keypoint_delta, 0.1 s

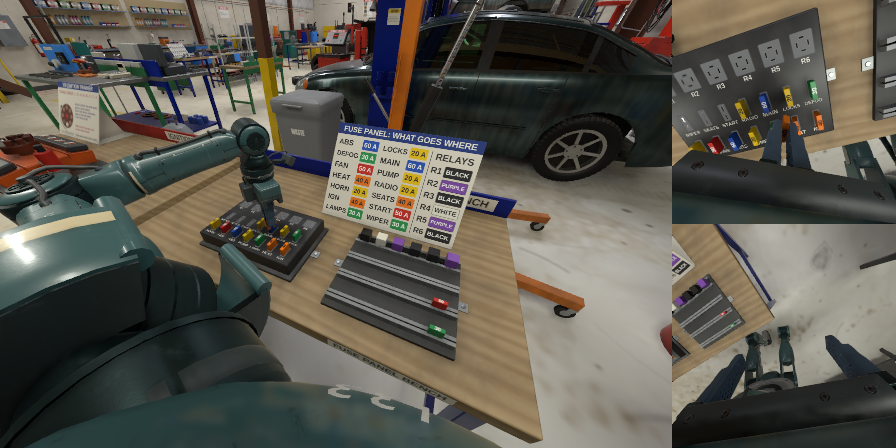R 395 46 44, 0 100 0, 73 0 -68, 110. L -169 367 456, 0 100 -1, 59 -1 -81, 8. Base. Head 43 40. Camera 486, 0 64 77, 100 0 0

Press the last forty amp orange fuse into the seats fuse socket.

R500500500 L457500532496500508501499492 B500500500 E499500
